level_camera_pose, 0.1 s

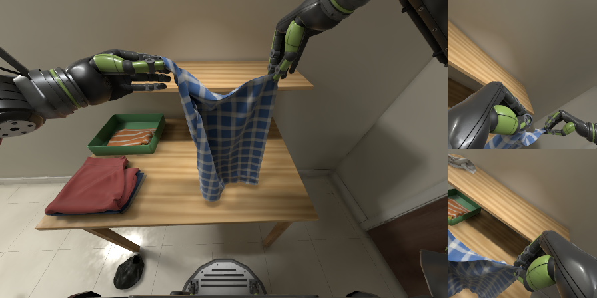R 113 123 360, -19 98 4, -18 -8 98, 0, tips 16 34 124, 22 47 124, 4 46 125, -12 47 122, -28 49 109. L -116 88 305, 99 0 13, 13 -1 -99, 0, tips 15 -41 125, 17 -51 126, 4 -46 125, -13 -47 122, -27 -49 110. Base. Head 0 46. Camera 606, 0 72 70, 100 0 0
R528531340481598504482492598000t500500500i500500500m500500500r500500500l500500500 L471522326599500513513499401000t500500500i500500500m500500500r500500500l500500500 B500500500 E500500

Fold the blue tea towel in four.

Rt502522491i497488494m501494497l500501500 L472521327599496510510501400000t503476489i502515495m500506497r500499500l500499500
